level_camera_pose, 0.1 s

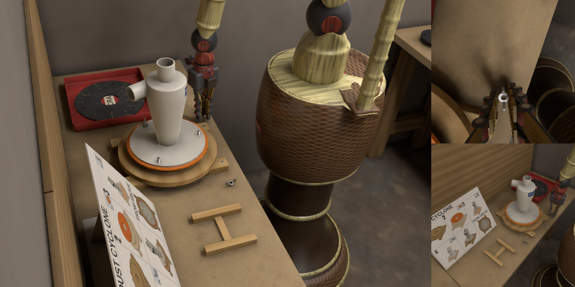R -2 959 1271, 0 100 0, 79 0 61, 15. Camera 992, 3 65 76, 100 -5 0
R500740568500600500579500561015

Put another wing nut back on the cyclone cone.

R500729567500600500579500561000
